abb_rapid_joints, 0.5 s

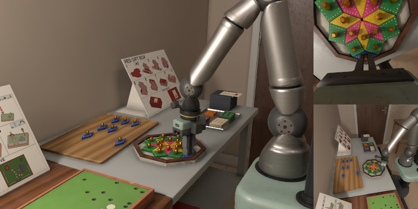R joints -1 8 9 142 -3 30 36, 341 51 34, 0 -1 -100, -39 -92 0, 12. Torso joints 408. Camera -93 1085 526, 46 -84 -28, -88 -48 1
MoveAbsJ [-1.2,8.2,9.2,141.7,-3.4,30.0,36.2], vmax, fine, tool0;
g_MoveTo 11.8;
Set_torso [407.9];

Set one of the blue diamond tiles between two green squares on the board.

g_MoveTo 25.8;
